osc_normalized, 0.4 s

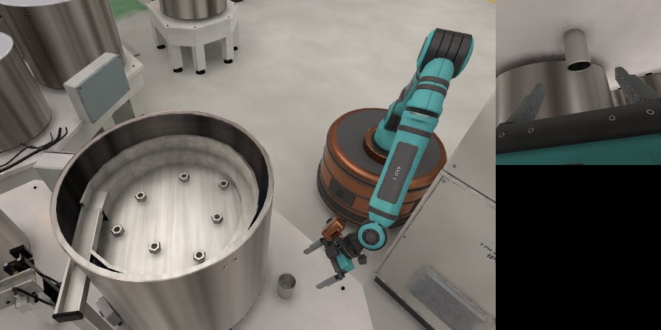R 808 -408 150, 23 -68 -70, 95 32 0, 110. Camera 1294 -569 1141, -68 -8 -73, -12 99 0

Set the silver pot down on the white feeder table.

done
